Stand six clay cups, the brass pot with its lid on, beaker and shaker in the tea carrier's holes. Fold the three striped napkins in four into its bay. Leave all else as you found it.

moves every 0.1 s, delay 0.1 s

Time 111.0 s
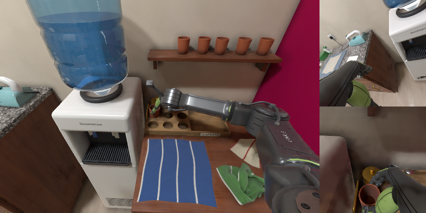C538 R494620399451585520538500593047t515513624i524576625m506574625r490543556l478542551e577576331 L390574288500600501547501412096t515512623i521394624m504394625r487393622l472396602e371570211 E472538

R501504499
R501504499
R501504500
R500503500
R501503499
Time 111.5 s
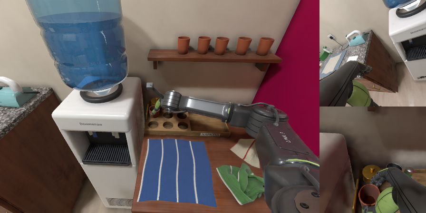C538 R494622400451585520538500593047t516513624i524576625m506574625r490543556l478542551e577577331 L390574288500600501547501412096t515512623i521394624m504394625r487393622l472396602e371570211 E472538

hold
R501499499
Rt498518497m500491497
hold
hold
hold
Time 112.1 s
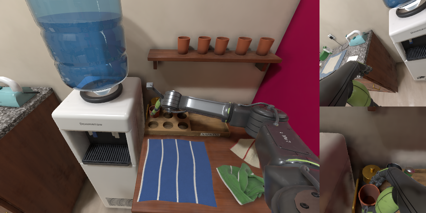C538 R494622400451585520538500593047t515513624i524576625m506573625r490543556l478542551e577577331 L390574288500600501547501412096t515512623i521394624m504394625r487393622l472396602e371570211 E472538

hold
Rt500510499i500496500m500496499
Rt501500500i500499500m500499500
Rt500498500i500502500m500502500
Rt500496500i500504500m500504500
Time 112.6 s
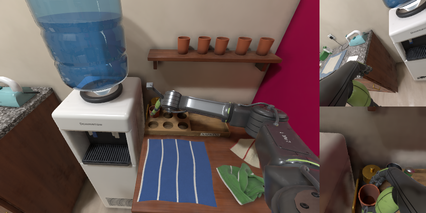C538 R495622400451585520538500593050t516511624i524577625m506575625r490543556l478542551e577577331 L390574288500600501547501412096t515512623i521394624m504394625r487393622l472396602e371570211 E472538

Rt499496500i500506500m500509500r500499502l500499501
Rt499498500i500505500r500497503l501497503
R500498499t499501500r500498506l500499504
Rm500501500r500499504l500499503
Rt500502500l501499506
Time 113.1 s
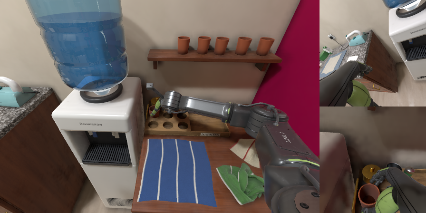C538 R495622400451585520538500593059t515509624i524583625m506583625r490540561l478540554e577577331 L390574288500600501547501412096t515512623i521394624m504394625r487393622l472396602e371570211 E472538

Rr500500502
hold
Rr500500502
Rr500500502
R500498499i500501500m500501500r500500502
R500497499r500500502
R500494499t500498500i500502500m500502500
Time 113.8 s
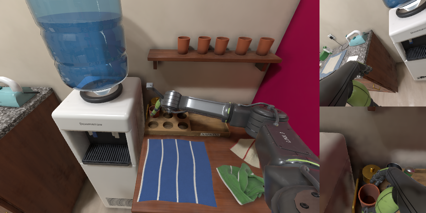C538 R494622400451585520538500593059t515510624i524583625m506583625r490540565l479539559e577577331 L390574288500600501547501412096t515512623i521394624m504394625r487393622l472396602e371570211 E472538

R500490498m500502500
R501485498t500497500i500503500m500503500
R502479497500501500500
R504473497500502500500t500497500i500503500m500503500
R507468495500503500500
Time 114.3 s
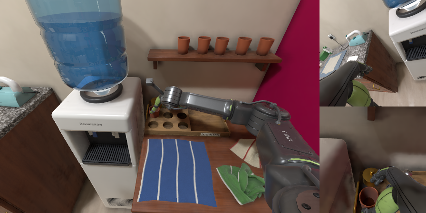C538 R495615399451585521539500592065t515507624i524587625m507587625r490540566l479539559e578574331 L390574288500600501547501412096t515512623i521394624m504394625r487393622l472396602e371570211 E472538

R508464494500504500500t500498500i500502500m500502500
R510462492500505500500
R512460493500506501500t500498500m500501500
R513460494500506501500
R514461495500505501500i499501500m500501500
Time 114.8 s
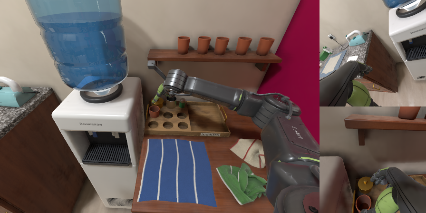C538 R500595396453584525547500588070t515505624i524589625m507589625r490540566l479539559e581567331 L390574288500600501547501412096t515512623i521394624m504394625r487393622l472396602e371570211 E472538

R515461497501505501500
R516461498501505502500i500501500
R516461499501505503500
R517461499502504502500
R517461499502504502500
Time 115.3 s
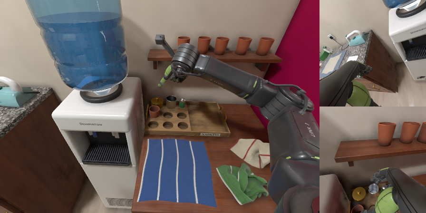C538 R508574396452582531555500584071t515504624i524590625m507590625r490540566l479539559e584560331 L390574288500600501547501412096t515512623i521394624m504394625r487393622l472396602e371570211 E472538

R516461499501505502500
R516462499501505502500
R516463502501506502500t500499500i500501500m500501500
R517465506500508501500
R516467512499510500500
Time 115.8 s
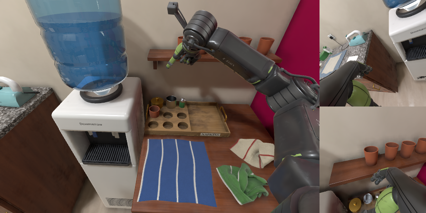C538 R517554397453580538563500578072t515503624i524590625m507590625r490540566l479539559e584553331 L390574288500600501547501412096t515512623i521394624m504394625r487393622l472396602e371570211 E472538

R516469518499512498500
R516472523498514497500
R515474525497515497500
R513478525497514498500e475473505
R511482525498511498500e478474502
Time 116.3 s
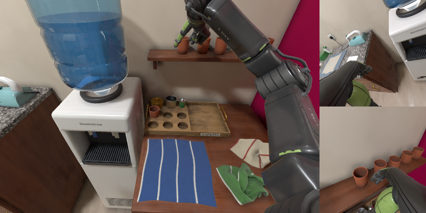C538 R525540409466583543580501561073t515503624i524591625m507591625r490540566l479539559e571542335 L390574288500600501547501412096t515512623i521394624m504394625r487393622l472396602e371570211 E472538

R508488525499508498500i500499500
R502496525500505499500
R499501524t500501500m500499500
R498503522
R498502516
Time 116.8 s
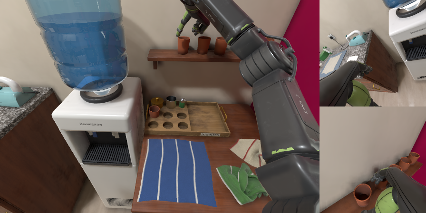C538 R528537423472585545585501552072t515503624i524590625m507590625r490540566l479539559e560536336 L390574288500600501547501412096t515512623i521394624m504394625r487393622l472396602e371570211 E472538

R499501510
R500500505
hold
hold
hold
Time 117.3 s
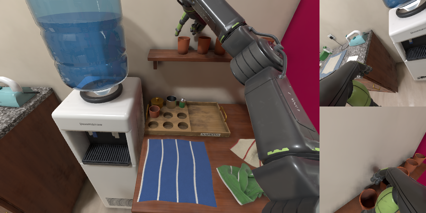C538 R527538427472585545585500552071t515504624i524590625m507590625r490540566l479539559e557535336 L390574288500600501547501412096t515512623i521394624m504394625r487393622l472396602e371570211 E472538

R500499499
hold
R500500499
R500502499
R500504499
R500506499t500501500i500499500m500499500
R500508500t500507500i500497500m500497500r500500499
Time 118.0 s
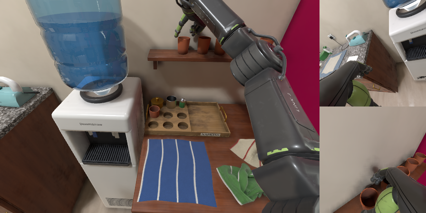C538 R527540427472585545585500552071t515504624i524590625m507590625r490540566l479539559e558536337 L390574288500600501547501412096t515512623i521394624m504394625r487393622l472396602e371570211 E472538

R500509500t500501500i500499500m499500500r500500501
R501509499t500506500i500497500m500497500r499500500
R501507499t500499500i500499500m500499500r500500501
R501504499
R500502498
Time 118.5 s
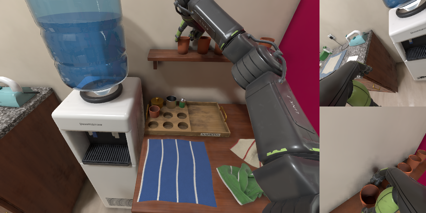C538 R527544428472585545585500552064t515508624i524587625m506587625r490540566l479539559e559539337 L390574288500600501547501412096t515512623i521394624m504394625r487393622l472396602e371570211 E472538

R500501498
hold
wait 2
Rt500505500i500495500m500495500
hold
Ri500495500m500495500
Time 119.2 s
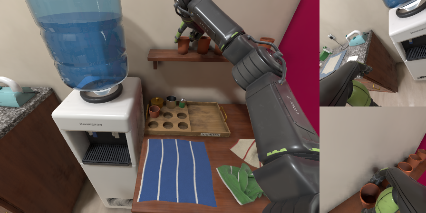C538 R527545427472585545585500552060t515509624i524584625m506585625r490540566l479539559e560539337 L390574288500600501547501412096t515512623i521394624m504394625r487393622l472396602e371570211 E472538

Rt500504500i500495500m500495500
Rt500504500i500495500m500495500
Rt500504500i500495500m500495500
Rt500504500i500495500m500495500
Rt500502500i500499500m500499500
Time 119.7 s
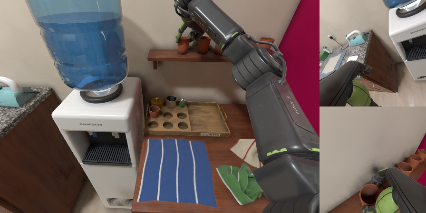C538 R527545427472585545585500552049t515513625i524577625m506577625r490540566l479539559e560539337 L390574288500600501547501412096t515512623i521394624m504394625r487393622l472396602e371570211 E472538

Rt501509499i499497499m500497499r500500498l500500499
Rt501516498i499494499m500494498r500500497l500500497
Rt501518497i499492499m500492498l501500497
Rt501518497i499491499m500491498r500500497
Rt501518497i499490499r500500497l501501497
Rr500500497
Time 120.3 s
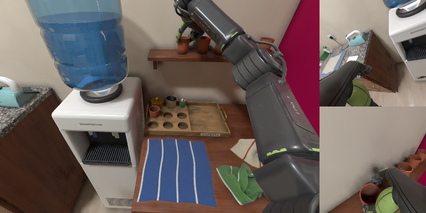C538 R526545427472585545585500552046t515516624i523577625m506577625r490540562l480539556e560539337 L390574288500600501547501412096t515512623i521394624m504394625r487393622l472396602e371570211 E472538

Rr500500497l500500498
R501497499r500500497l500500498
R501496498
R500494495
R500492490500499500500r499501498l500501499
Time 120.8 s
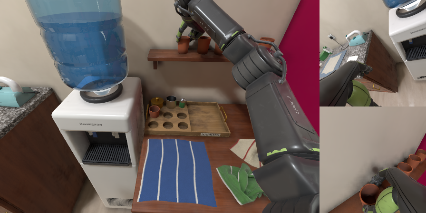C538 R527544427472585545585500552046t515515624i523576625m506577625r491540558l479540553e560539337 L390574288500600501547501412096t515512623i521394624m504394625r487393622l472396602e371570210 E472538

R500491484500497500500
R500492478500494500500
R499494471500492500500r500501499l500501499
R498498466500491500500
R498500464500490500500
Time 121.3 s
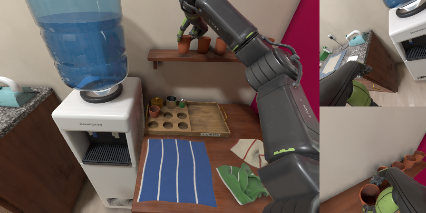C538 R525541412467584542578500563046t515515624i523576625m506577625r490541556l478541551e571541335 L390574288500600501547501412096t515512623i521394624m504394625r487393622l472396602e371570211 E472538

R497501464499489499500r500502499
R497504467499489500500
R495511473499491500500
R495520480499492500500
R493527486500493500500
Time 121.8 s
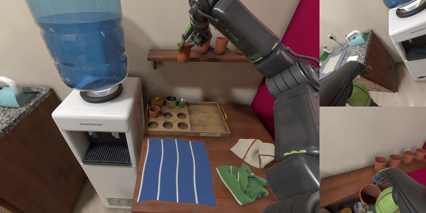C538 R523546399461585536567500574046t515515624i523576625m506577625r490543556l478541551e582546331 L390574288500600501547501412096t515512623i521394624m504394625r487393622l472396602e371570211 E472538

R492533491500495500500
R492537494500496500500
R492539496500496500500
R492539496500496500500
R492539496500496500500
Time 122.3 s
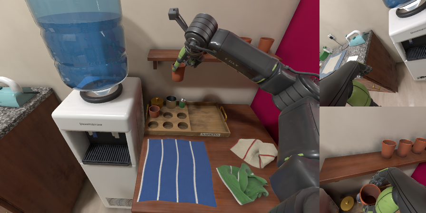C538 R518566395458585532561499580046t515515624i523576625m506577625r490543556l478541551e588554328 L390574288500600501547501412096t515512623i521394624m504394625r487393622l472396602e371570211 E472538

R492538497
R492538499500501500500
R493539501500505500500
R493539502500509500500
R493538504500512500500
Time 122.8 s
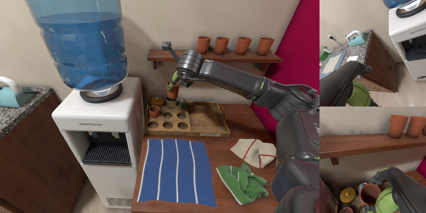C538 R514588396460585534565500576046t515515624i523576625m506577625r490543556l478541551e587562329 L390574288500600501547501412096t515512623i521394624m504394625r487393622l472396602e371570211 E472538

R494536505500512500500
R495534504500511500500
R497530503500508500500
R498526501500504500500
R500522500500502500500
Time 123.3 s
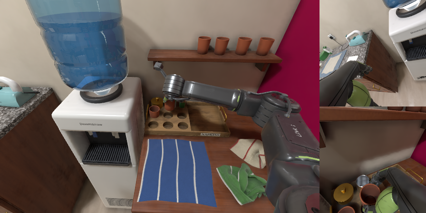C538 R512606398466585540576500565046t515515624i523576625m506577625r490543556l478541551e580569332 L390574288500600501547501412096t515512623i521394624m504394625r487393622l472396602e371570211 E472538

R500518499
R500513500
R500509499
R501504499
hold
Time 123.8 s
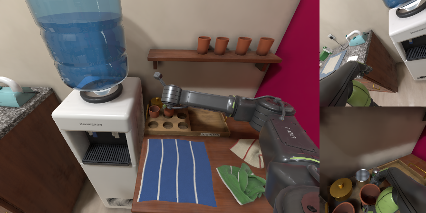C538 R512614398466585540577500564046t515515624i523576625m506577625r490543556l478541551e579571332 L390574288500600501547501412096t515512623i521394624m504394625r487393622l472396602e371570211 E472538

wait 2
R500499499
R499499500
R498501500
R498502500
R499503500
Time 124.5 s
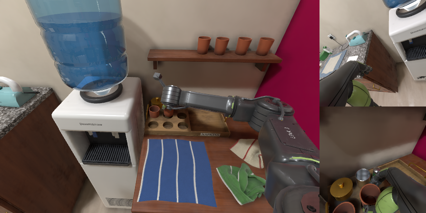C538 R511614399467585540577500564046t515515624i523576625m506577625r490543556l478541551e578572332 L390574288500600501547501412096t515512623i521394624m504394625r487393622l472396602e371570211 E472538

R500503499
R500504499
R500504499
R500504499
R501504499
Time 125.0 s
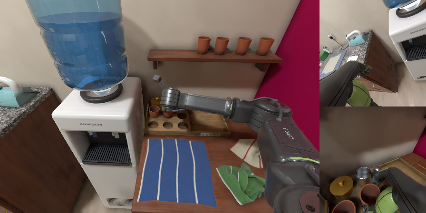C538 R511617399466585540577500564046t515515624i523576625m506577625r490543556l478541551e578573332 L390574288500600501547501412096t515512623i521394624m504394625r487393622l472396602e371570211 E472538

R501504499
R501504500
R500504500
R500504499
R500504499
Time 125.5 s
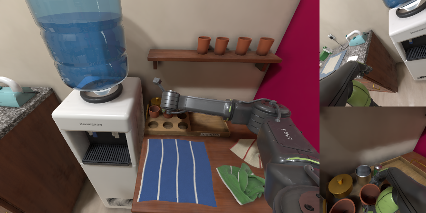C538 R511620399466585540577500564046t515515624i523576625m506577625r490543556l478541551e578574332 L390574288500600501547501412096t515512623i521394624m504394625r487393622l472396602e371570211 E472538

R501504499
R501504499
R501504499
R500503499
R500502499
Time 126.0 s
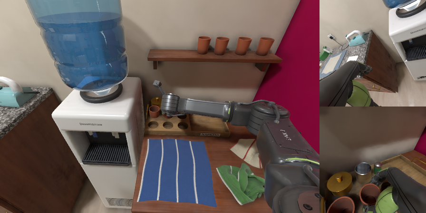C538 R511622399466585541577500564046t515515624i523576625m506577625r490543556l478541551e577575332 L390574288500600501547501412096t515512623i521394624m504394625r487393622l472396602e371570211 E472538

R500503499
hold
R500499500
hold
hold
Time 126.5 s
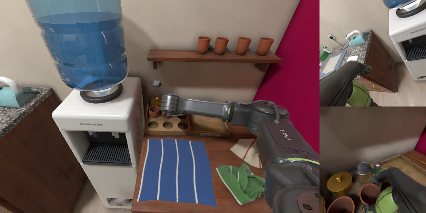C538 R511622399466585540577500564046t515516624i523576625m507577625r490543556l478541551e577575332 L390574288500600501547501412096t515512623i521394624m504394625r487393622l472396602e371570211 E472538

hold
Rt500518497i500491498m499491498
hold
Rt500509499i500495499m500495499
Rt501500500i499500500m501500500
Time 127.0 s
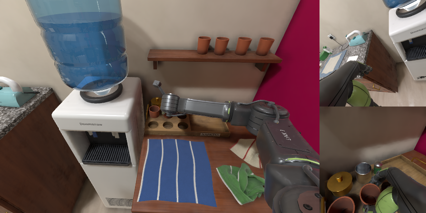C538 R511622399466585540577500564048t515514624i524577625m506577625r490543556l478541551e577575332 L390574288500600501547501412096t515512623i521394624m504394625r487393622l472396602e371570211 E472538

Rt500498500i499502500m501502500
Rt500496500i499504500m500504500
Rt500494500i500508500m500507500r500499502l500499501
Rt500495500i500506500r500496503l501497503
Rt500498500m500503500r500499505l500498505
Rr500499504
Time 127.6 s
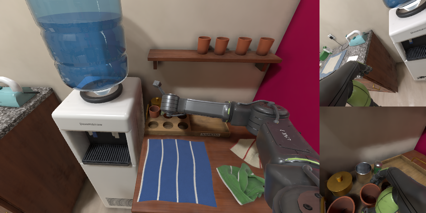C538 R511622399466585540577500564061t515509624i523585625m507585625r490540559l479539554e577575332 L390574288500600501547501412096t515512623i521394624m504394625r487393622l472396602e371570211 E472538

Rr500501505l500500502
Rl501500502
Rr500500503
Rl500500502
Rr500500502l500500502
R501498499r500499501
R500496499l500500502
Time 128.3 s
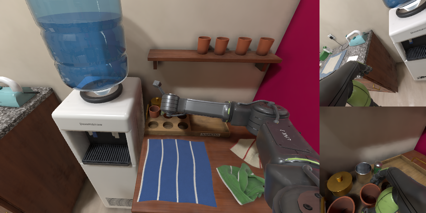C538 R511622399466585540577500564061t515509624i523585625m507585625r490541565l478539558e577575332 L390574288500600501547501412096t515512623i521394624m504394625r487393622l472396602e371570211 E472538

R500493499t500499500i500501500m500501500
R500490498
R501485498t500498500i500502500m500503500
R502479497500498500500t500498500
R506474497500496500500t500497500i500502500
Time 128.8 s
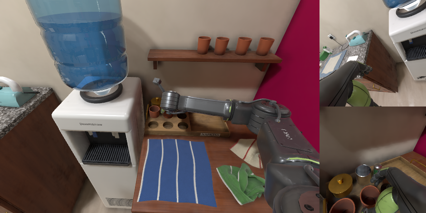C538 R511617398466585540577500564064t515508624i523586625m507587625r490540566l478539560e579572332 L390574288500600501547501412096t515512623i521394624m504394625r487393622l472396602e371570211 E472538

R511470496500495500500t500498500
R515468495500493500500t500498500i500502500m500502500
R517466494500491500500
R519465494501490501500i500502500
R520465494501491501500t500499500
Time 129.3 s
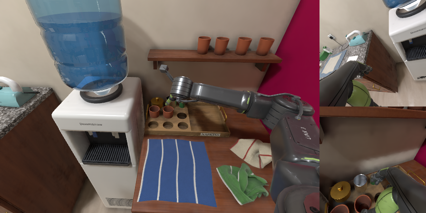C538 R518601396461585536568500574069t515505624i523589625m507589625r490540566l478539560e590565326 L390574288500600501547501412096t515512623i521394624m504394625r487393622l472396602e371570211 E472538

R520466495501494501500
R521467496
R522467497501501501500
R523468498501503502500
R524468498501503502500t500499500m500501500
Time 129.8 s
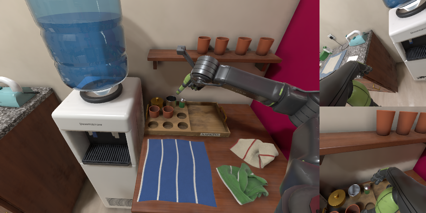C538 R529583395458584535563499577070t515504624i523590625m507589625r490540566l478539560e599559320 L390574288500600501547501412096t515512623i521394624m504394625r487393622l472396602e371570211 E472538

R524468498502503502500
R524468498502504502500
R524468498501504502500
R524468499501504502500i500501500
R524468499502504501500
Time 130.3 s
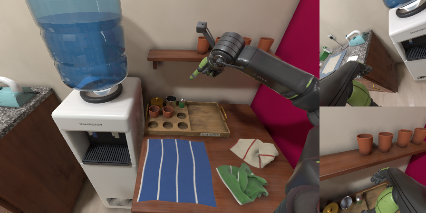C538 R542566394457581540568500573071t515504624i523590625m507590625r490540566l478539560e604556315 L390574288500600501547501412096t515512623i521394624m504394625r487393622l472396602e371570211 E472538

R524469499502504501500
R524469501501505501500
R523470505500506501500
R522472510499506500500
R522475514498507499500
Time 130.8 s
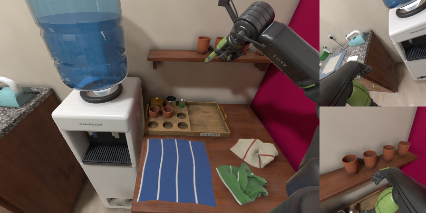C538 R555550397460580545575500566072t515504624i523590625m507590625r490540566l478539560e603553316 L390574288500600501547501412096t515512623i521394624m504394625r487393622l472396602e371570211 E472538

R522476518498508498500
R522477520498509497500e483487514
R521478521497509497500
R518480521498508498500
R513485522499506498500
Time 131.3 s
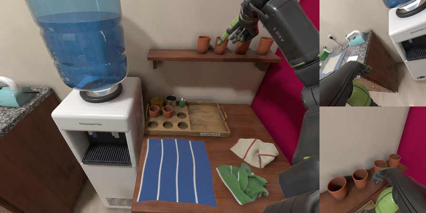C538 R568537409470584546584501554072t515504624i523590625m507590625r490540566l478539560e594546324 L390574288499600501547501412096t515512623i521394624m504394625r487393622l472396602e371570211 E472538

R508492522499504498500
R502498523
R499501522i500499500
R498502519501501500500
R497502514
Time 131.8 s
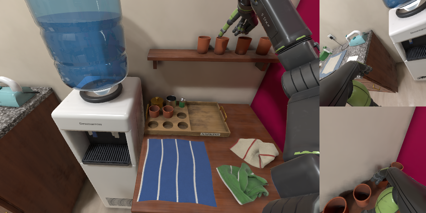C538 R569536420473585545586500551072t515504624i523590625m507590625r490540566l478539560e584542329 L390574288499600501547501412096t515512623i521394624m504394625r487393622l472396602e371570211 E472538

R498501510
R499500505
hold
hold
hold
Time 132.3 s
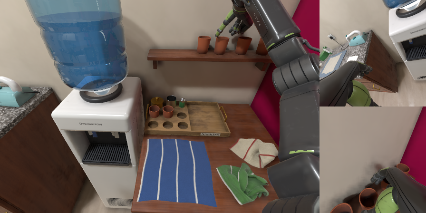C538 R569537424473585546587500550071t515504624i523590625m507590625r490540566l478539560e582541330 L390574288499600501547501412096t515512623i521394624m504394625r487393622l472396602e371570211 E472538

hold
hold
R500499498
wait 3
R499500499
R499501500t500501500m499499500
R499503500
R499505500i500499500
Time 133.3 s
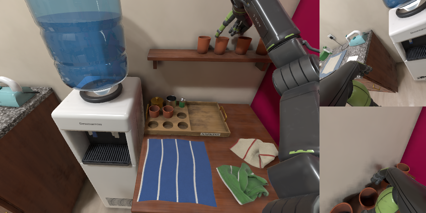C538 R569538425473585546587500550071t515504624i523590625m506590625r490540566l478539560e582542330 L390574288500600501547501412096t515512623i521394624m504394625r487393622l472396602e371570211 E472538

R500507500t500501500m500499500
R500509500
R500509500t500506500i500497500m500497500l501500499
R500507499t500501500i500499500m501500500l501500500
R500504498t500506500i500496500m500497500l500500499
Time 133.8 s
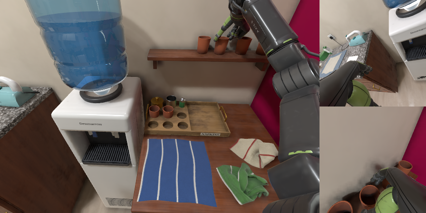C538 R568543425473585546587500550065t515507624i523587625m506588625r490540566l479539560e584544330 L390574288500600501547501412096t515512623i521394624m504394625r487393622l472396602e371570211 E472538

R500502498t500499500i501500500m500499500l500501500
Rl500501500
Ri500501500m500501500l500500501
R499498499l500499500
hold
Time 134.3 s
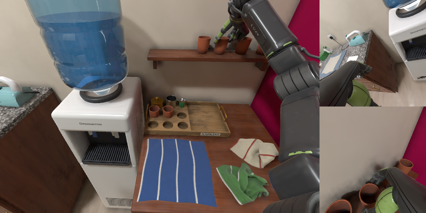C538 R568544425473585546587500550065t515507624i524587625m506587625r490540566l479539560e584545330 L390574288499600501547501412096t515512623i521394624m504394625r487393622l472396602e371570211 E472538

Rt500505500i500494500m500495500
hold
Rt500505500i500495500m500495500
Rt500504500i500495500m500495500
Rt500504500i500495500m500495500
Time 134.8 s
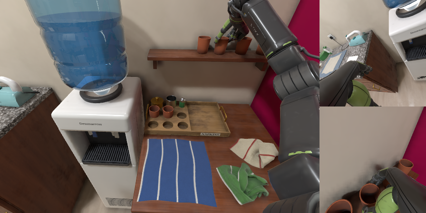C538 R568544425473585546587500550053t515512624i524580625m506581625r490540566l479539559e584545330 L390574288500600501547501412096t515512623i521394624m504394625r487393622l472396602e371570211 E472538

Rt500504500i500495500m500495500
Rt500499500i500501500m500495500
Ri500501500m500495500
Rt500506500i500497500m500498500
Rt501515499i499493500m500497499r500501498l501501498
Rt501521497i499491499m500494498r500500497
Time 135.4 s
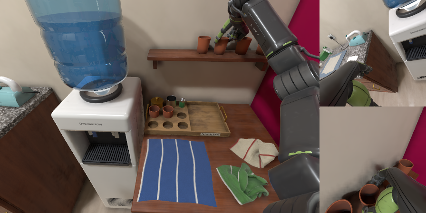C538 R568544425473585546587500550049t515513625i524577625m506576626r490540565l479539559e584545330 L390574288500600501547501412096t515512623i521394624m504394625r487393622l472396602e371570211 E472538

Rt501518497r500500497l501500497
Rt501519497i499489499m500490498r500500497l500500497
Rt501518497i499489498r500500497
Rr500500497l500500498
Rr500500497l500501498
